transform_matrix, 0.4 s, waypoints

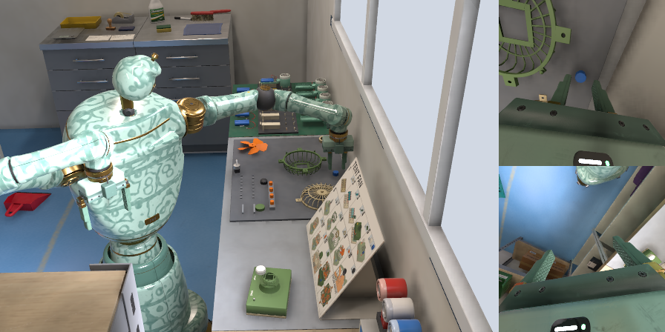R 379 -259 278, 0 0 -100, 0 100 0, 110. L 425 669 49, 0 1 -100, 70 72 0, 40. Base. Camera 1520 -798 1113, -63 59 -50, 69 72 -3
right matrix: -1.000 0.001 -0.003 0.379 0.001 1.000 -0.001 -0.259 0.003 -0.001 -1.000 0.278; gripper: 0.110
left matrix: -0.718 0.696 -0.002 0.425 0.696 0.718 0.009 0.669 0.008 0.005 -1.000 0.049; gripper: 0.040
base: 0.000 0.000 0.000

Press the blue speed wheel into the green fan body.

left matrix: -0.718 0.696 -0.003 0.425 0.696 0.718 0.009 0.669 0.008 0.004 -1.000 0.046
